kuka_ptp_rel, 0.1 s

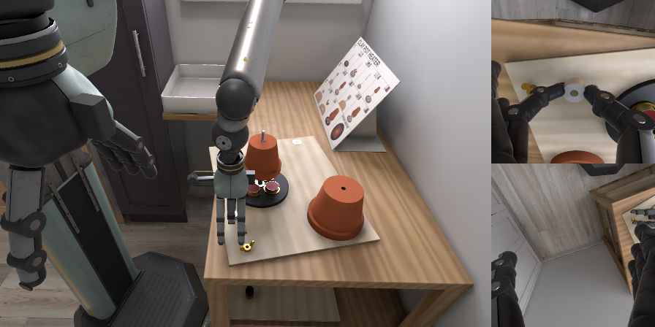R joints 148 57 -126 136 -80 31 72, 376 -281 409, -1 0 -100, 0 100 0, 126, tips 0 -75 145, 23 74 147, 0 74 147, -23 74 147. L joints 88 11 -123 103 -57 -10 108, 414 30 71, 1 -2 -100, -31 95 -3, 20, tips 0 21 144, 23 -82 143, 0 -16 146, -23 -83 143. Torso joints 911. Base. Camera 587 -430 642, -22 73 -64, 95 30 1

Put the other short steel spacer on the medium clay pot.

R: PTP_REL {A1 -0.26, A2 0.02, A3 0.00, A4 0.08, A5 0.11, A6 -0.27, A7 0.11}
L: PTP_REL {A1 2.81, A2 2.25, A3 0.83, A4 3.71, A5 -1.18, A6 1.19, A7 1.15}
L: GRIP(4.9)
SET_torso({t1 1.6})
